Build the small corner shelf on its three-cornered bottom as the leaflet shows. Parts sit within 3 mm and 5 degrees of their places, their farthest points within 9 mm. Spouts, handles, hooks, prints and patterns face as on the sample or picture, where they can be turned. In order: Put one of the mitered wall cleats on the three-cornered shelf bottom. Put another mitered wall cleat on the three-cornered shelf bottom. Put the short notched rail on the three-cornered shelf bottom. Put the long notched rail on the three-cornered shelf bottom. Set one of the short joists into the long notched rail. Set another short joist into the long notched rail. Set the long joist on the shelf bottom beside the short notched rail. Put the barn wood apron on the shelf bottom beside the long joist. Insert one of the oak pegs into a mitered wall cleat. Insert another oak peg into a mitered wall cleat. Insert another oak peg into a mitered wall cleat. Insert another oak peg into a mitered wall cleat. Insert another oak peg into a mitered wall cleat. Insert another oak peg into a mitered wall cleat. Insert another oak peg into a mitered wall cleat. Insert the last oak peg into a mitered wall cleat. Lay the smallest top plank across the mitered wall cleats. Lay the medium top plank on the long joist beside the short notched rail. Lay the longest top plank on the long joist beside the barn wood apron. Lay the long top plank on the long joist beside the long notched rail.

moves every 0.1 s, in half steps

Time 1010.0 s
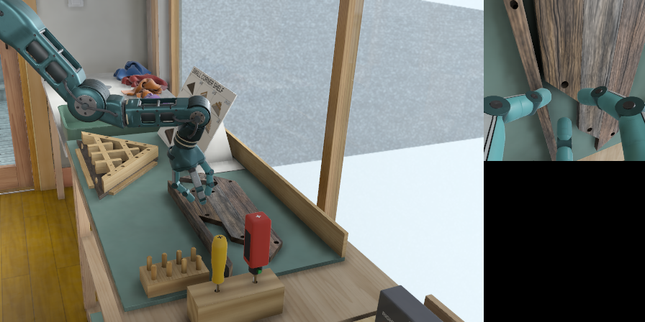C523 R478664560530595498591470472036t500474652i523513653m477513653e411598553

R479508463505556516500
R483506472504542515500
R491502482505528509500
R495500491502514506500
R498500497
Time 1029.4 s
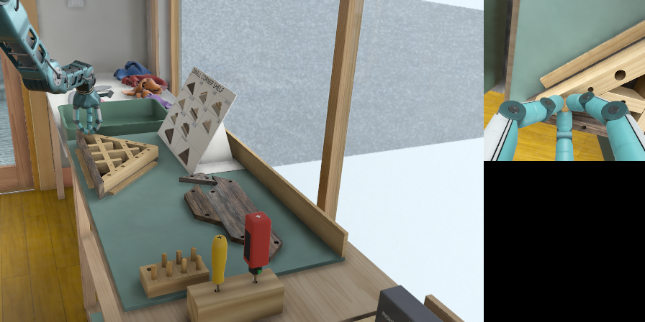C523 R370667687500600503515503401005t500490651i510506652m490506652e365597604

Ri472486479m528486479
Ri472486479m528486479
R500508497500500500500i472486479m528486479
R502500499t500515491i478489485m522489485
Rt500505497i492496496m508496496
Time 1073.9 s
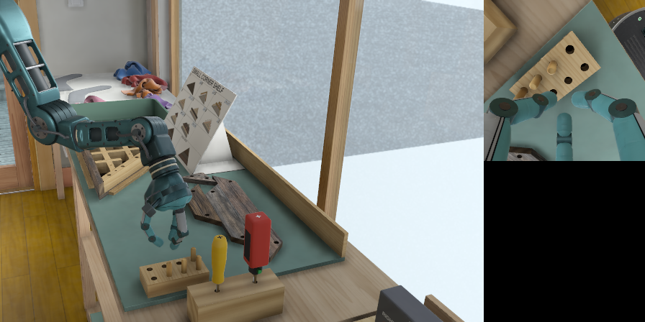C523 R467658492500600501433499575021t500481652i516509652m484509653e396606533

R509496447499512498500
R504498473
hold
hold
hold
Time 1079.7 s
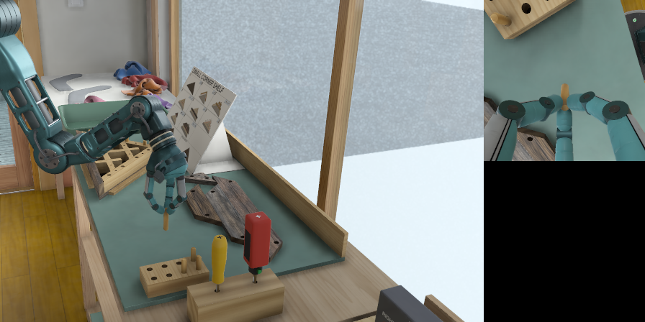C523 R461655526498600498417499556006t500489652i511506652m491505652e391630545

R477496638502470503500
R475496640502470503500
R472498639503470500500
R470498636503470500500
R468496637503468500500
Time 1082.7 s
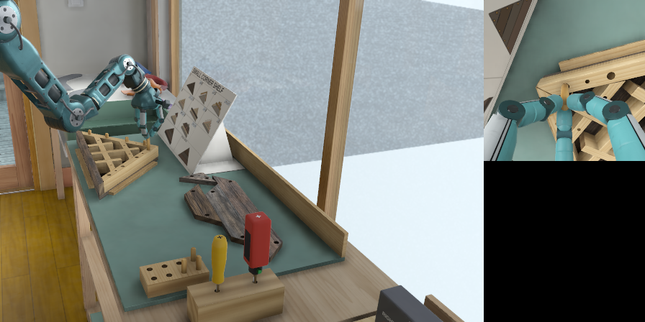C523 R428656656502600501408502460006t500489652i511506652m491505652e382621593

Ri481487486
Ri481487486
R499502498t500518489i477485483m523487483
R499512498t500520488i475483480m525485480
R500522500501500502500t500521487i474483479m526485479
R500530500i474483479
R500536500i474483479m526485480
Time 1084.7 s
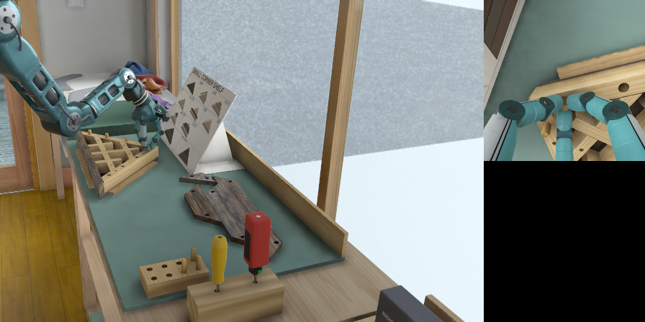C523 R428666656501600502408502460007t500488652i511506652m491505652e380624590

Rt500499500
Rt500498500i501501500m499501500
Rt500498500i501501500m499501500
Rt500497499i503502499m497502499
hold
Rt500499500i502501500m497502500
Rt500499501m497502501
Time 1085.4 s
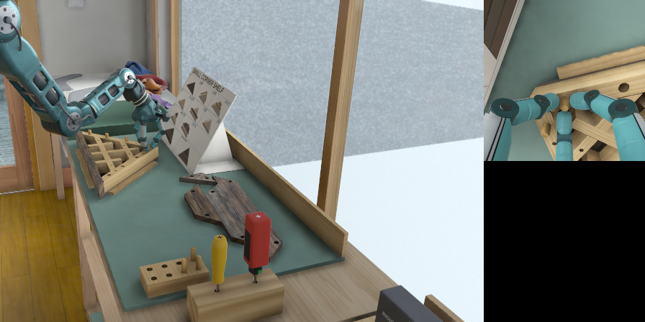C523 R428667656501600502408502460016t500484651i515509651m487508652e380624590

R500496500t500497501i501501501m497502501
R500482500i501501501
R503466495500502500500
R518460465498514501500
R534466430497530502500
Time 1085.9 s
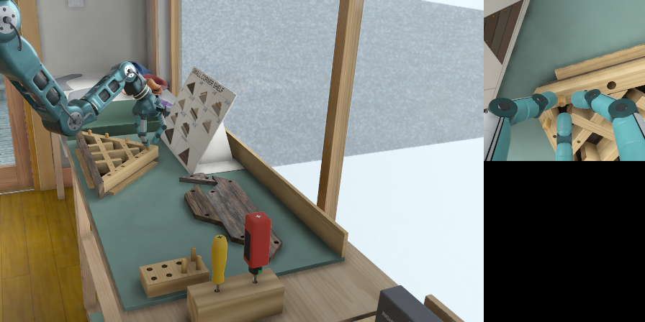C523 R430660651501600501406501466021t500481652i516509652m484509652e381623590

R545486398498544504500
R549502382498552504500
R549510375497556502500
R549506375497556502500
R549502375497556502500
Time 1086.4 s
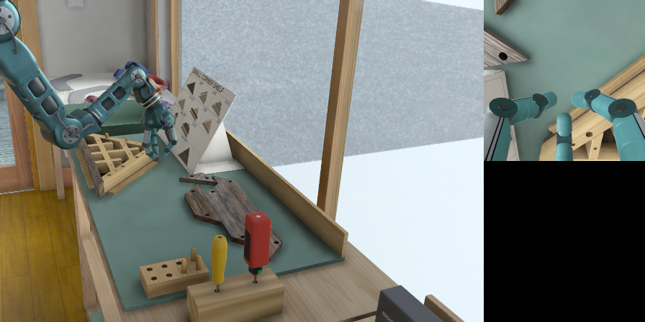C523 R441660624499600501400499507021t500481652i516509652m484509652e384628579

R551500375496556501500m499500500
R549500375496556501500
R549498375496556501500
R547498373496556501500
R546500374496556501500
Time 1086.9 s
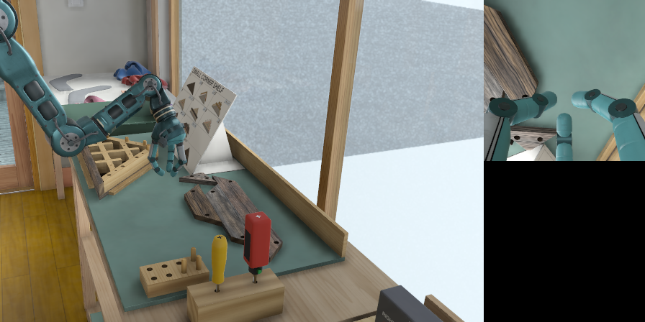C523 R454660588497600500419498558021t500481652i516509652m483510652e389629569

R545500373497556500500
R545498373497556500500
R543498371497556500500
R542498372497556500500
R541498371497556500500
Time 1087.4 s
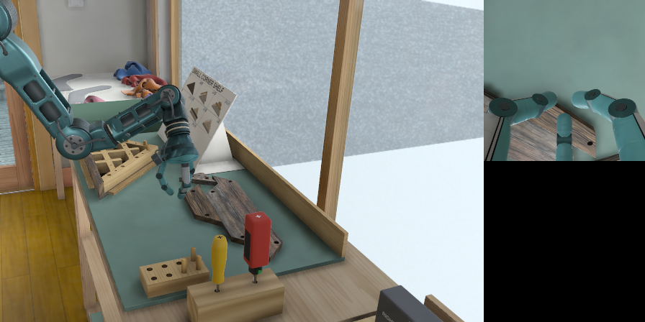C523 R465660555497600500457498590022t500481652i516509652m483510652e398626560

R539496372497554500500
R536496372497554500500
R536496372498556497500
R535496370498556497500
R533494371499554496500
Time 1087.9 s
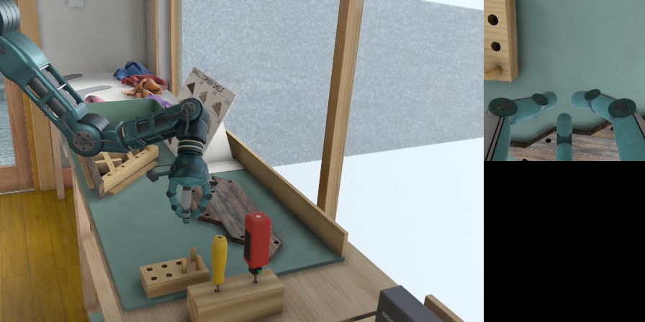C523 R475659522498600501506499600022t500481652i516509652m483510652e412618547

R530494380499548496500
R522494393498544497500
R517494418498534497500
R512496444499524498500
R506498475
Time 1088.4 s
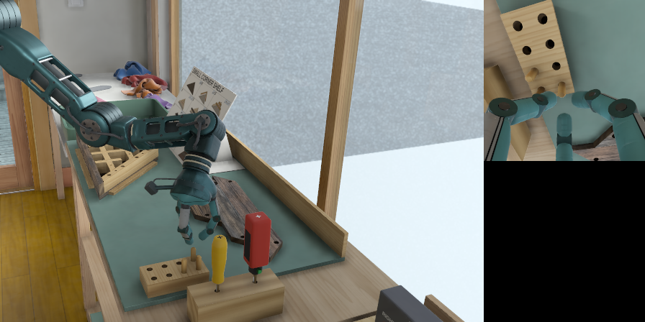C523 R479658500500600501535499594022t500481652i516509652m483510652e422606534

R501498492
hold
hold
R500510503
R501522502
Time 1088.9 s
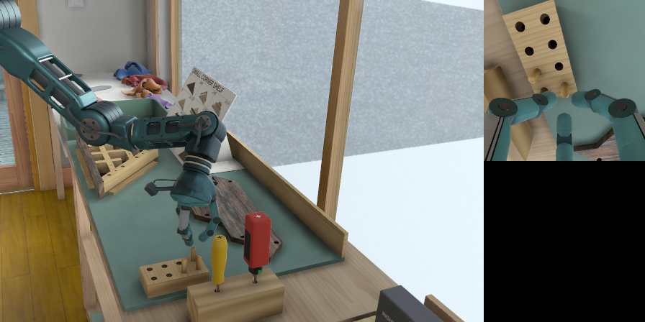C523 R480659499500600500536500593022t500481652i516509652m483510652e422606533

R501530502
R501530502
R500526503499500498500
R498520501
hold
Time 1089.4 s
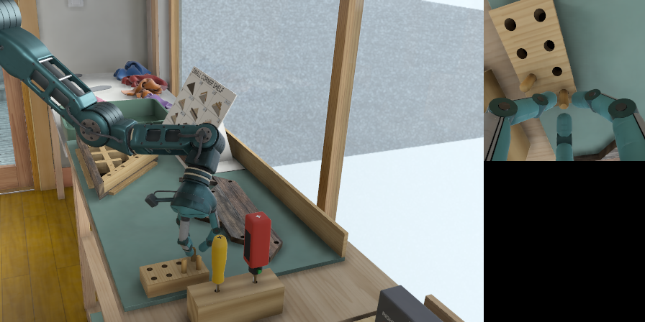C523 R480665500500600500536500593022t500481652i516509652m483510652e422606533

hold
R500500500
Rt500504500i496498500m504498500
hold
Rt500504500i496497500m504497500
Rt500504500i495497500m505497500
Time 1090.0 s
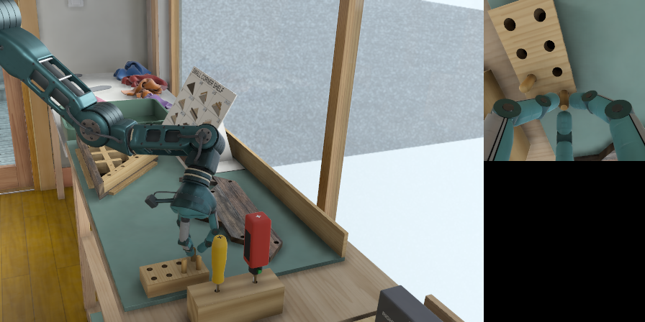C523 R480665500500600500536500593014t500485652i513507653m487508653e422606533

Rt500504500
Rt500504500i495497500m505497500
Rt500502499i495497498m504497498
Rt500509495i487493492m512493492
Rt500515491i480489486m520489486
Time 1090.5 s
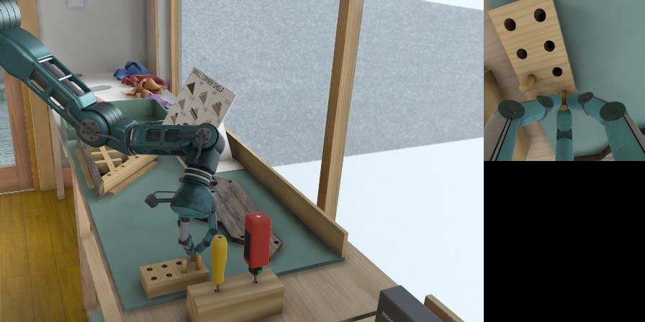C523 R480665500501600500536500593008t500487653i510506654m489506653e422606533

Rt500517490i479488484m521488485
Rt500516491
hold
Ri480488486
hold
hold
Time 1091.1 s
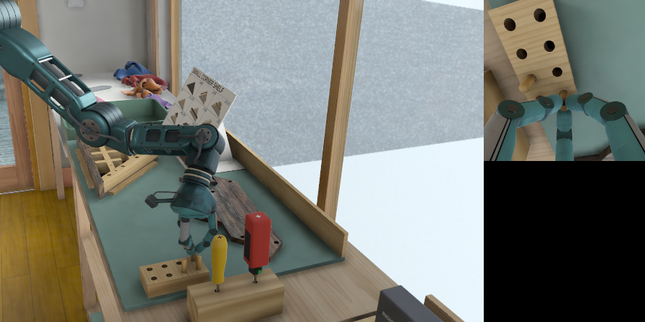C523 R480665500500600500536500593006t500488652i509505652m490506652e422606533

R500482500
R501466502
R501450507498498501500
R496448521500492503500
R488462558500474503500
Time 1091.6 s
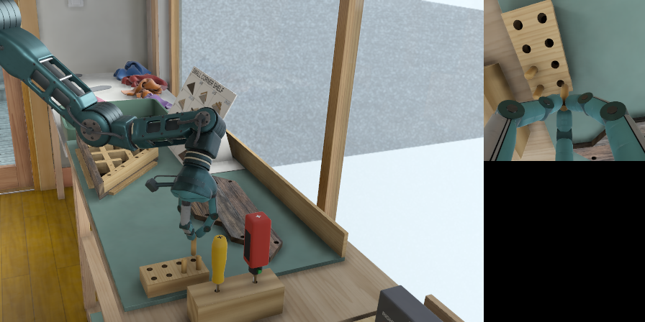C523 R479655502500600500532500595006t500488652i509505652m490506652e422607534

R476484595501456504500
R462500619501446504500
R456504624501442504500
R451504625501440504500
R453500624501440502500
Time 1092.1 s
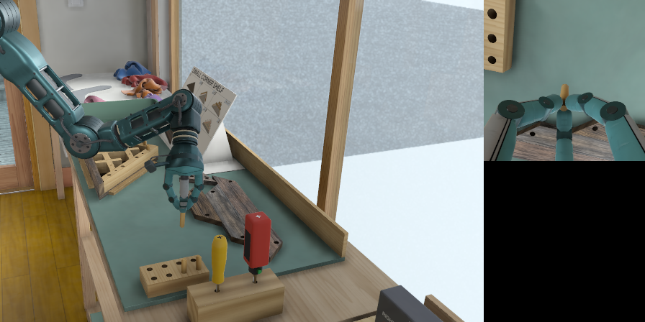C523 R469655533497600499483501599006t500488652i509505652m490506652e408621549

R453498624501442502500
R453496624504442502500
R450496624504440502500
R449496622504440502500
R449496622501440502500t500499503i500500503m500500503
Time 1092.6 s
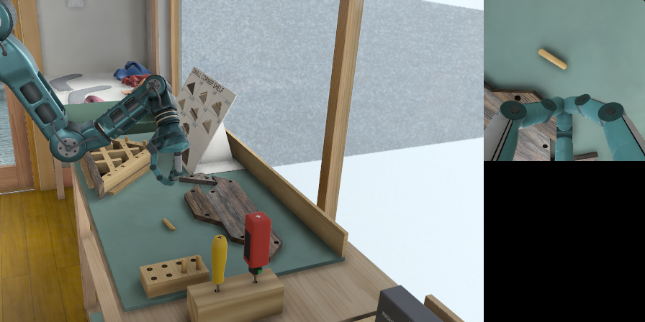C523 R457654565497600498436499577000t500492650i506503650m494503650e394629561

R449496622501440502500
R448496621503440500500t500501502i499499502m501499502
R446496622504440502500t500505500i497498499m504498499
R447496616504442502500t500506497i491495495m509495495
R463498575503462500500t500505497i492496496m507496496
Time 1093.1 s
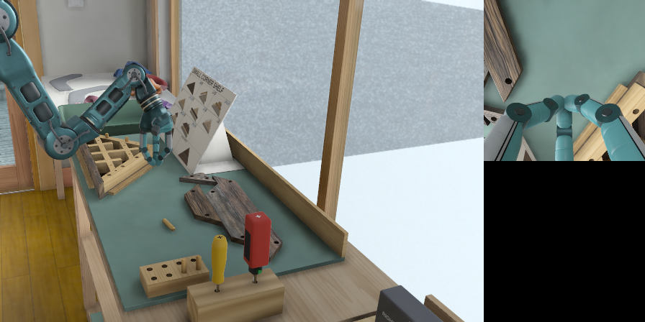C523 R444653593497600498407499538000t500492653i507504654m493504653e384631569

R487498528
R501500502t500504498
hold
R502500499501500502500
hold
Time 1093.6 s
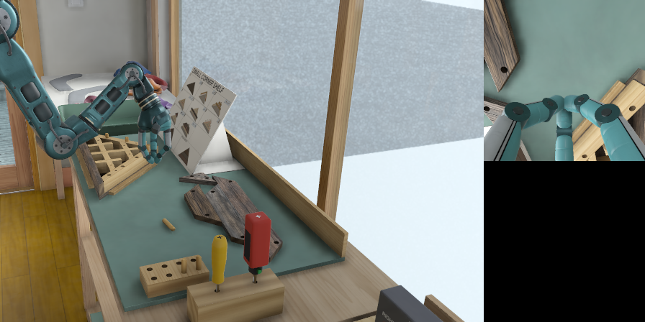C523 R442653596497600498405498531000t500492653i506504653m493504653e383631569

hold
R504502492500506500500
R507506479500514500500i494496497
R511512466500524500500
R515516455500534500500m505497497
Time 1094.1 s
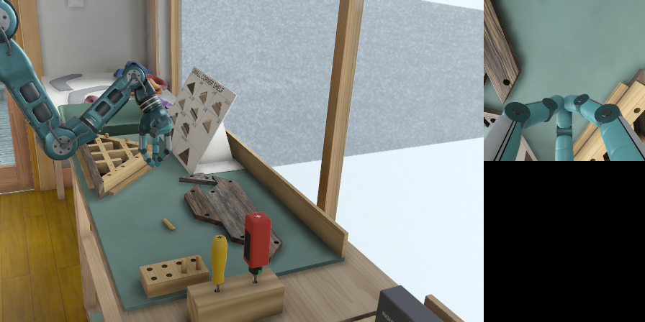C523 R444654592497600499410498543000t500492653i506504654m493504653e384631568

R520520441499544498500t500497499i501501498m499501498
R522524431500550497500t500487500i514508500m486508500
R524526427500552497500t500475501i519511499m479512500
R523526426499554498500t500480500i521512500m480512500
R524524425498554497500t500487500
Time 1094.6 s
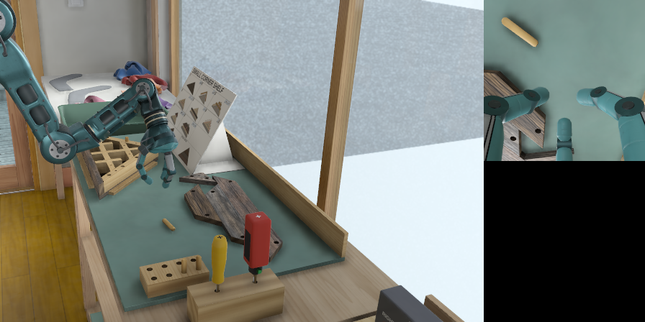C523 R450660574498600500438499578042t500469653i525514652m474515652e385631563

R524526425499554496500t500503499i501501500m500500499
R521524427500554497500t500499500i501501500m499500500
R519522431499552498500t500494500i505503500m495503500
R517516441497546500500t500486500i511507500m489506501
R513512452498538501500t500484500i515508500m485508500
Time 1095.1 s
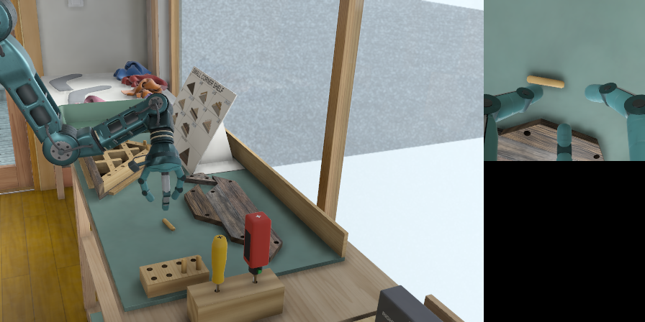C523 R455666558500600500474500597056t500463653i531518653m469518652e390630559

R508508465500528500500t500483500i516509500m484509500
R504506476500520500500t500484500i515509500m485509500
R503502488
R502500496500504500500
hold
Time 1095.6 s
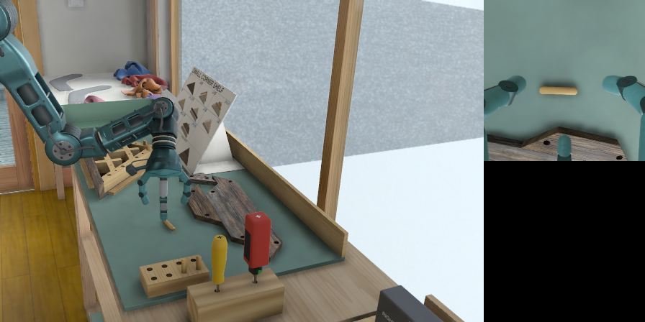C523 R456667552500600500490500600099t500442653i550529653m450529653e393629557

hold
Rt500499500
Rt500496501i504502501m496502501
Rt500487501i511506501m489506501
Rt500481501i518510501m482510501
Rt500482500i518511499m481511499
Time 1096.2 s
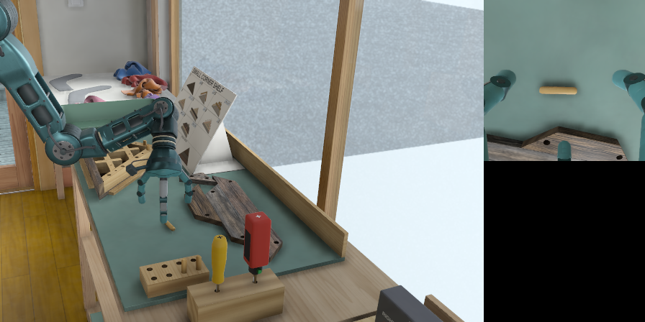C523 R456667552500600500490500599131t500426654i564537654m436537654e393629557

Rt500487498
Rt500493499
Rt500495499i502501499
Rt500498500
Rt500506500i498499500m502499500
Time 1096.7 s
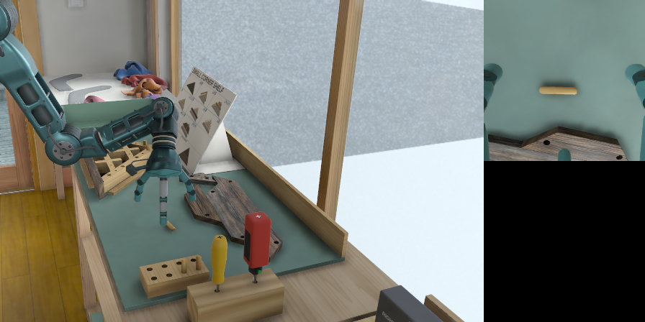C523 R456667552500600500490500599148t500415653i572542652m427542653e393629557

R500502500t500513500i493496500m507496500
R500504500i490494500m510494500
Rt500509500i490494500m509495500
R500504500t500506500i490495500m509495500
R500504500t500505500i490494500m509495500
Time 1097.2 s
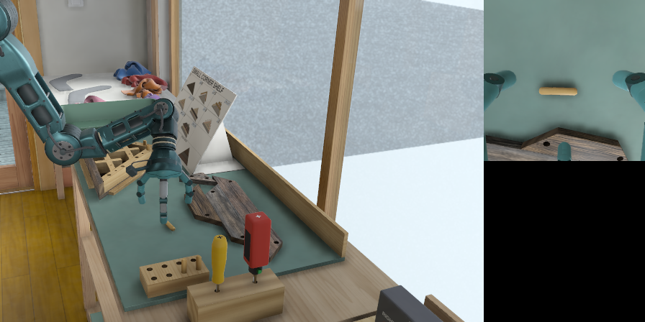C523 R456668552500600500490500600120t500432653i558534653m440534653e392629557

R500504500t500504500i490494500m509495500
R500504500t500505500i490494500m509495500
R500506500t500507500i490494500m509495500
R500508500t500508500i490494500m509495500
R500508500t500508500i490494499m509495500
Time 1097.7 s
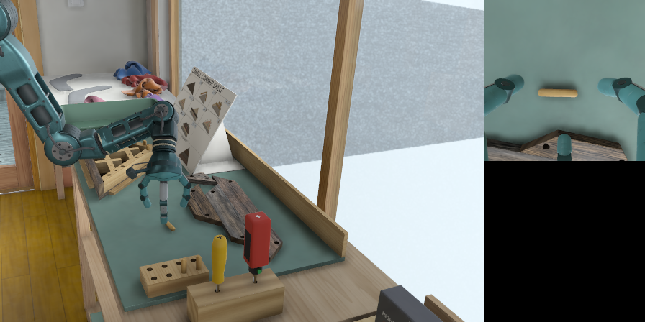C523 R456669552500600500490500599092t500441653i543525653m454527653e392630557

R498508501t500508500i490494494m510494499
R498506501t500508499i490494489m510494494
R500506500t500508499i489494485m510494489
R500506500t500510497i490494489m510494485
R500508500t500512492i490494494m510494489
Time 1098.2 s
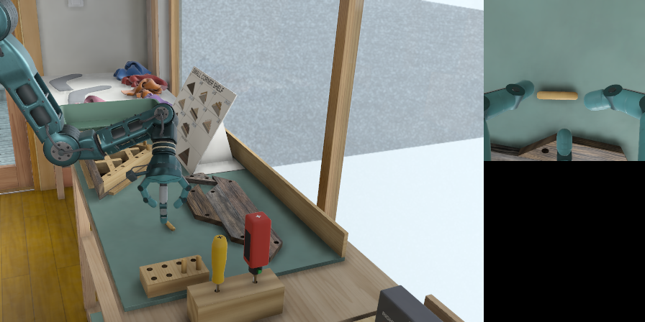C523 R456671552500600500490500600057t500455651i527515637m470517640e391630557

R500506500t500511490i491495498m510494494
R500506500t500512487i495497499m509495498
R500504500t500511491i496498500m505497499
R500504500t500509495m504497500
R500504500t500507498
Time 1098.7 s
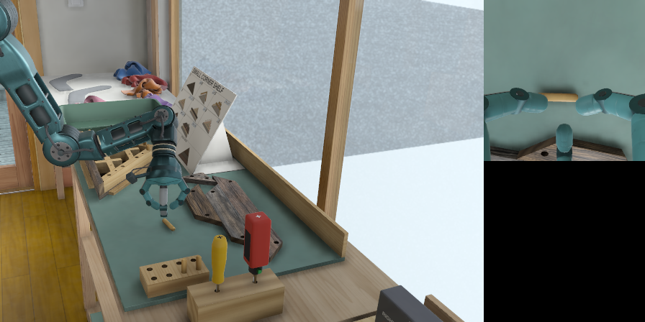C523 R456672552500600500490500599032t500472637i519511636m480512637e391630557

R500504500t500505500m502499500
Rt500505500
Rt500503500i498499499m502499499
R500500500t500504498i495497497m505497497
Rt500500499i499499499m501499499
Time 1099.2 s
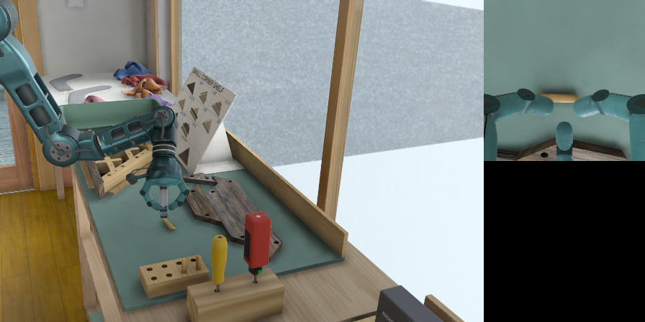C523 R456673552500600500490500599025t500478636i517510636m483510636e391630557

Rt500501501i501501501m499501501
R500502500t500500501
R500514500500502500500
R500526500
R499534498498502501500
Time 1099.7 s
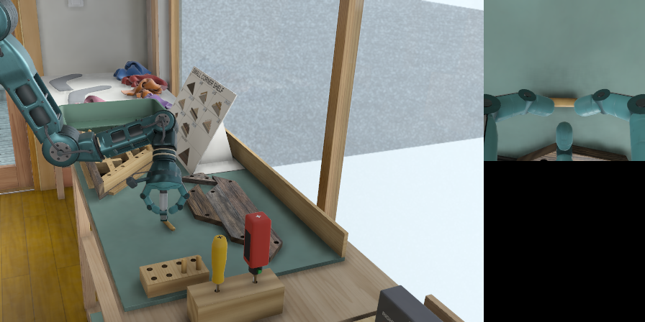C523 R456676552500600500491500600026t500479636i518510636m482510637e391630557

R499536498
R500532500500502500500
R500524500
R500518500
R499516498
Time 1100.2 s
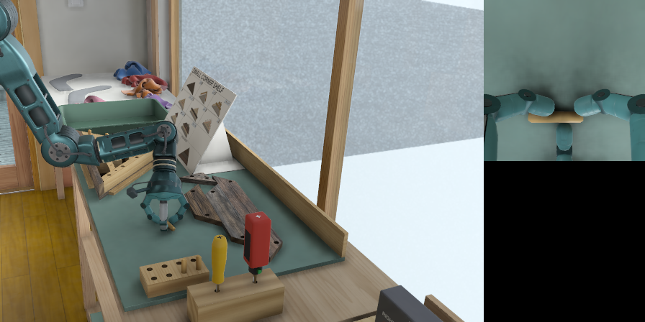C523 R456683552500600500492500600026t500479636i518511636m482511637e390630557

R500510500
R500504500
Rt500503500i498499500m502499500
Rt500505500i496498500m504498500
Rt500505500
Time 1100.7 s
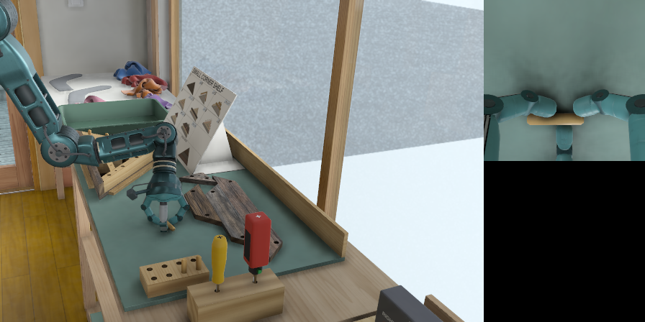C523 R456684552500600500492500600021t500482636i516509636m484510636e390630557

Rt500504500i496498500m504498500
Rt500504500i496498500m500500501
Rt500499500i496498500
Ri496497500
Ri495497500
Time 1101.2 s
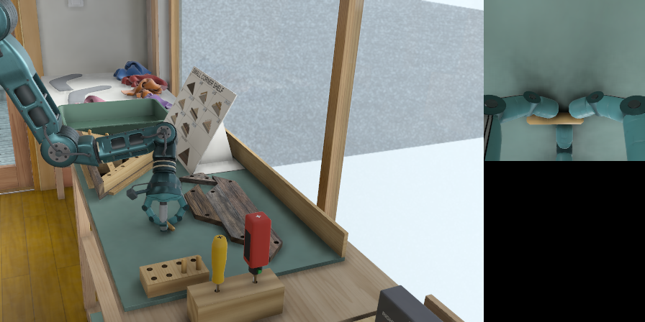C523 R456684552500600500492500600017t500483636i513507637m484509637e390630557

hold
Ri495497499m500500499
Ri495497499m500500499
Ri495497499
Ri495497499
hold
Ri495497499
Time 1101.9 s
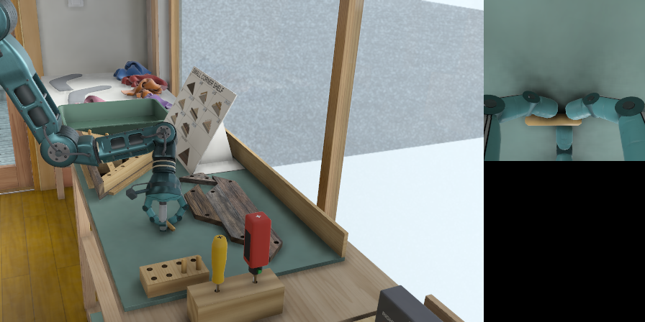C523 R456684552500600500492500600015t500483636i509505637m483510637e390630557

hold
Ri495497499
Rt500501499i498499498m502499499
Rt500503498i495497496m505497497
hold
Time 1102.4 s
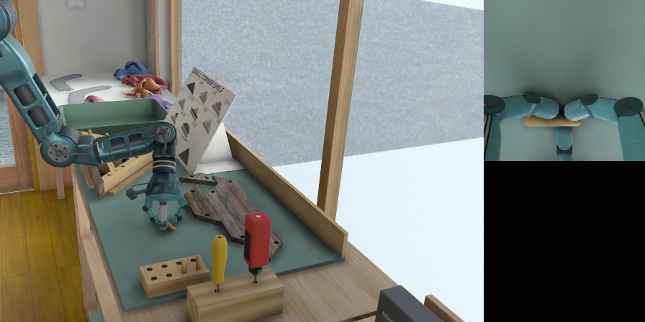C523 R456684552500600500492500600013t500484635i508505636m483510636e390630557

hold
Rt500501500
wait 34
R502496499
R502490499
R500484500
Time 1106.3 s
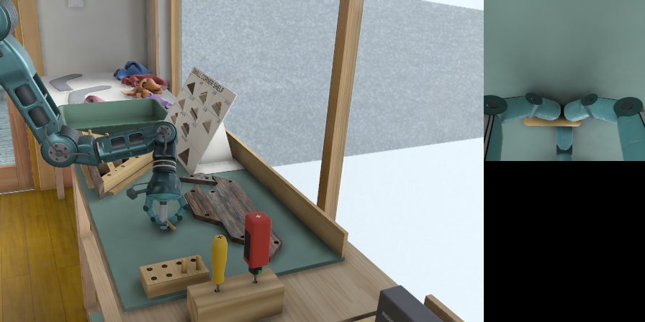C523 R456683552500600500492500600012t500486635i508505636m483510636e390630557

R500482500
R498484501
R500484500
R500484500
R503484500
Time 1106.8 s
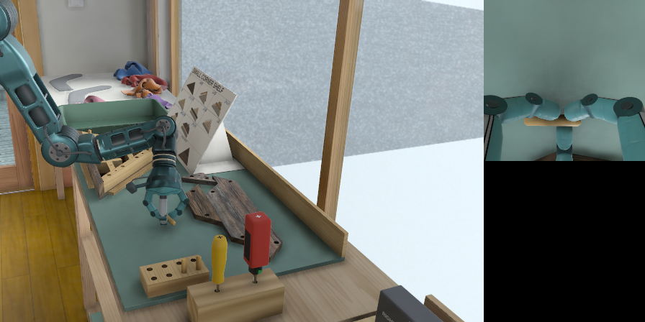C523 R456679552500600500492500600012t500486635i508505636m483510636e390630557

R500484500
R500486500
R500490500
hold
hold
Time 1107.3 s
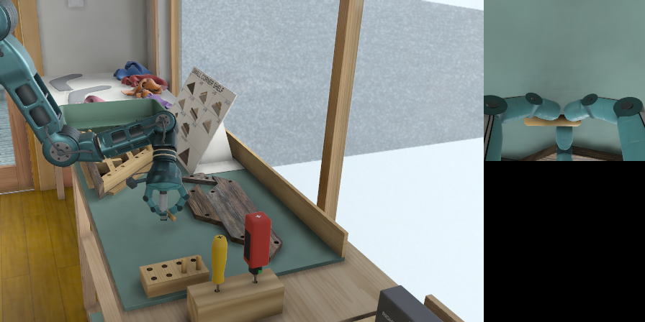C523 R456676552500600500492500600012t500486635i508505636m483510636e391630557

hold
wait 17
R500484500
R502470496502502499500
R504464482511512491500
R505470465521524488500
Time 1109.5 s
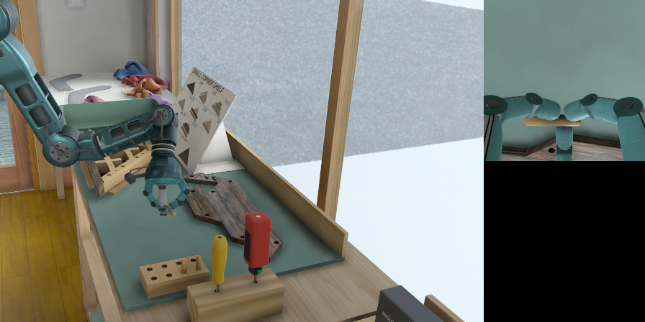C523 R457671550504600505497495600012t500486635i508505636m483510636e391630556

R503484449530536484500
R502494442536542481500
R500498439539544479500
R501492440538546477500
R501490440538546477500
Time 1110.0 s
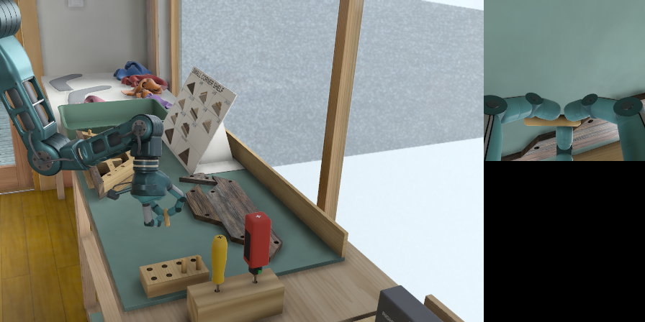C523 R458668536528591531530462587012t500486635i508505636m483510636e387632546

R502488442538546480500
R502488442541544481500
R501490443541544481500
R499492444539544479500
R498490446539542479500
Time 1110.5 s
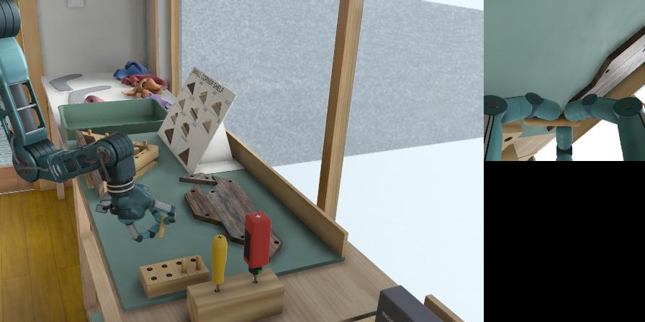C523 R459665521558569543548429551012t500486635i508505636m483510636e381633538

R497490448541542478500
R497490448543542476500
R497492448543542476500
R499492447541542478500
R499492450541540478500
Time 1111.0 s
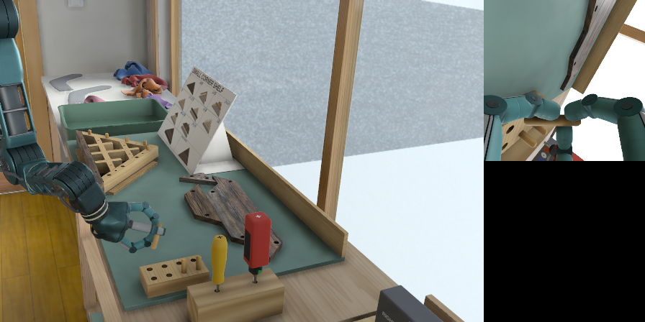C523 R459662509582542538543410508012t500486635i508505636m483510636e374634535

R499490450543540476500
R500486452544540475500
R500482454544538475500
R498486456540534476500
R496496460534530478500
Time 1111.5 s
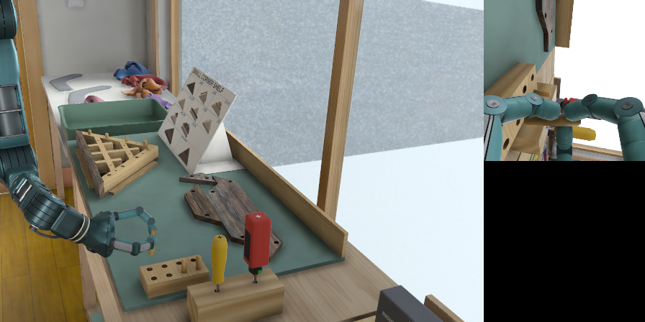C523 R459657495598509515515410459012t500486635i508505636m483510636e370634534

R496512470524522486500
R496524482515514490500
R498518491
R499508498
hold
hold
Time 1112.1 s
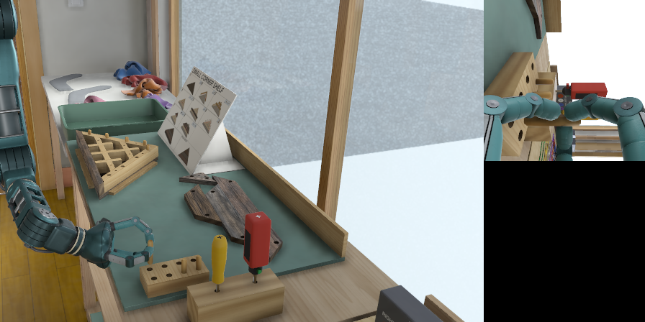C523 R459660491600502507505414449012t500486635i508505636m483510636e369634534

hold
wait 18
R499506498501500502500
R499512498
R497516500501500502500
R497514500
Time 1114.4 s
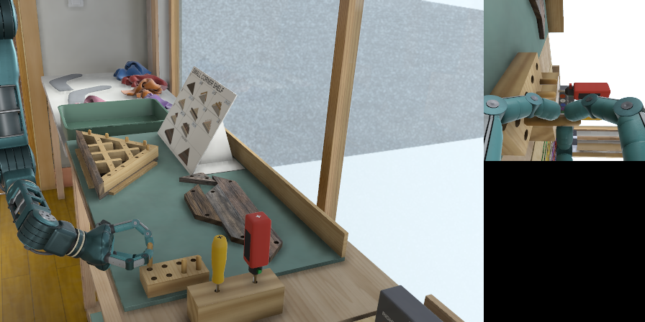C523 R459662491600503507506414449012t500486635i508505636m483510636e369634534

R499510498
hold
hold
hold
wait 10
R500504500
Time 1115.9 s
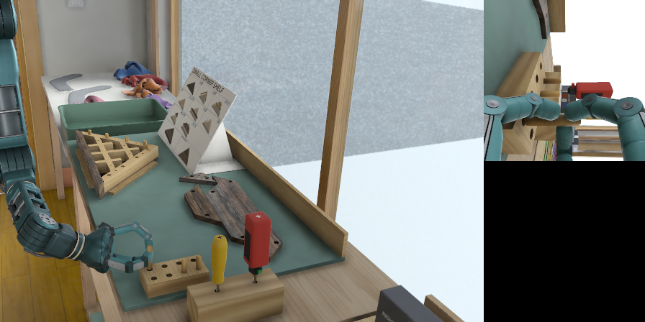C523 R458664491600503507507414449012t500486635i508505636m483510636e369634533

R498510501
R498514501
R500514500
hold
hold
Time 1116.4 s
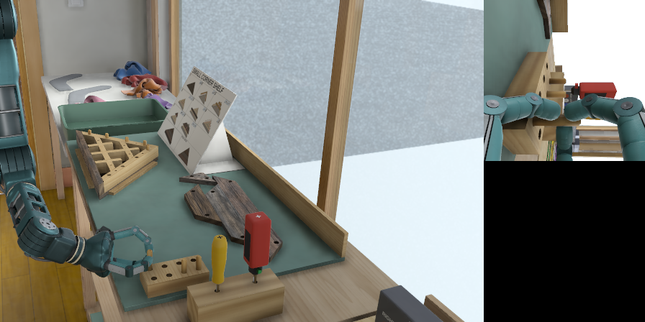C523 R458666491600503507506414449012t500486635i508505636m483510636e369634533

R500500500
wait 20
Ri497498497
Rt500498501i501501499m502499499
Rt500495501i507504500m500500501
Rt500494502i509505501m499500501
